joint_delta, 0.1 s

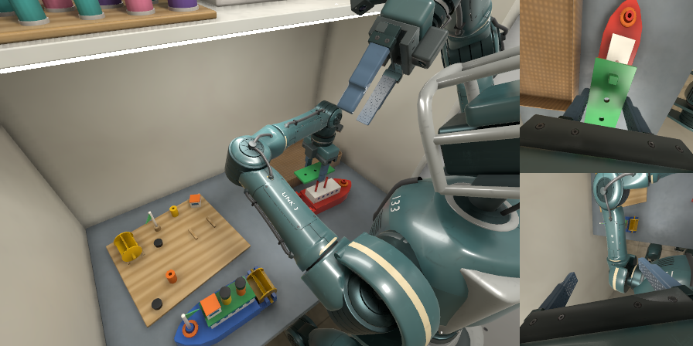R joints 144 -1 -67 70 -39 86 -98, 196 159 543, -5 54 -84, 24 -81 -53, 110. L joints 105 7 -95 90 105 -87 -12, 410 -46 163, 0 0 -100, -100 8 0, 58. Torso joints 379. Base. Camera 18 450 710, 60 -42 -68, -56 -83 2

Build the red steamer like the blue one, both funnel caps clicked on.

R501499500496500502499500 L494430492458500521511493 T499
